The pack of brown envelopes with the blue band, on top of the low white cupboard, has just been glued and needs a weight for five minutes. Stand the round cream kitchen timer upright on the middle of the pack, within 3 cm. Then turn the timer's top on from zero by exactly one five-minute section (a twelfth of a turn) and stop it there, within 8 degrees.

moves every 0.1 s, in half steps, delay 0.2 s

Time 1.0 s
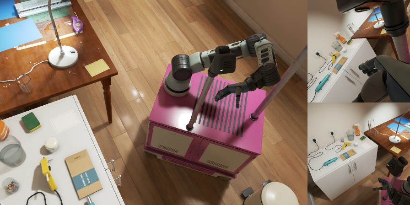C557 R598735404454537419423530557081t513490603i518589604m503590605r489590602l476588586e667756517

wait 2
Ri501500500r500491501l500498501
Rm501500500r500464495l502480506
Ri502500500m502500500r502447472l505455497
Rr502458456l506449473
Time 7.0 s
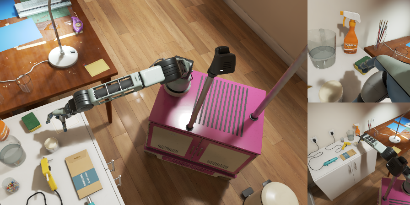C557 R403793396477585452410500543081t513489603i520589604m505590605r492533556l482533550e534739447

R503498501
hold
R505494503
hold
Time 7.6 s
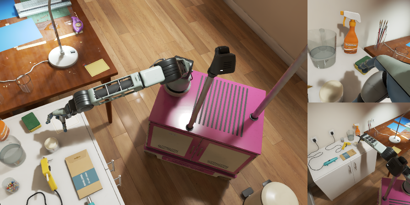C557 R403794396477585452410500543081t513489603i520589604m505590605r492533556l482533550e534739447

R496514493t500503501i500496501
R489532485t500512503i500492502m500493500r500501498l500500499
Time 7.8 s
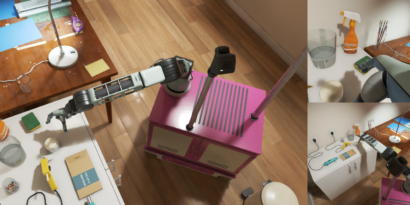C557 R403793396477585452410500543081t513489603i520589604m505590605r492533556l482533550e535739447

R484546476t500503501i500498501m500496500r500500499
R483554472
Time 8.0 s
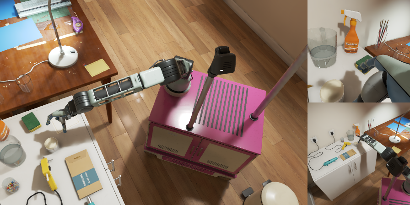C557 R402796394477585452410500543081t513491604i520586605m505589605r492533556l482533550e534740446

R483558472
R485550473498500501500l500500501
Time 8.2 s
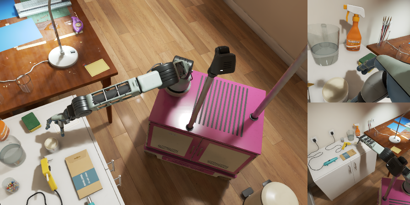C557 R400802391477585452410500543076t513496605i520584606m505585605r492534555l482533550e532743444

R488542474
R491536478
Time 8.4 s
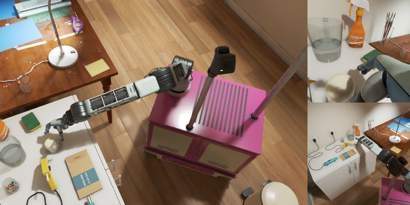C557 R398808388477585452410500543078t513494605i520585606m505585605r492533555l482533550e529748441

R493528483e486522490
R495520489e489516493
